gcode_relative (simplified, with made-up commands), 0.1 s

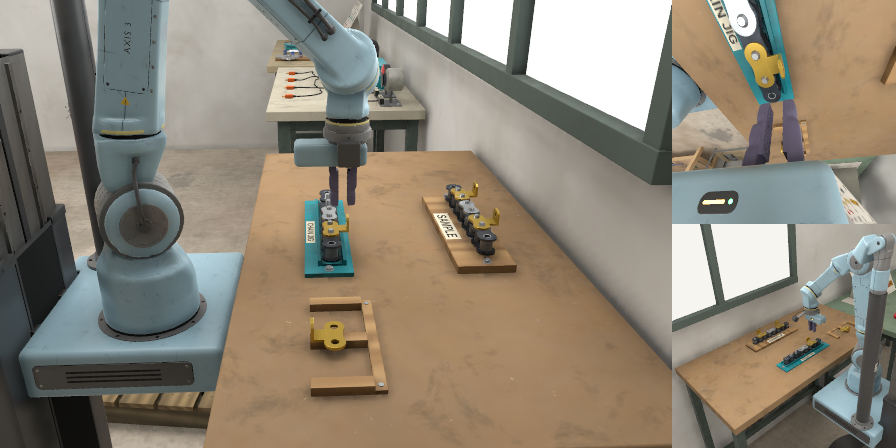R 371 13 106, 0 -1 -100, 100 0 0, 13. Camera 316 -816 422, 4 92 -40, 100 -5 0

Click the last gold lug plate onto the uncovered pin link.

G91 G1 X-5.1 Y-22.6 Z0.7
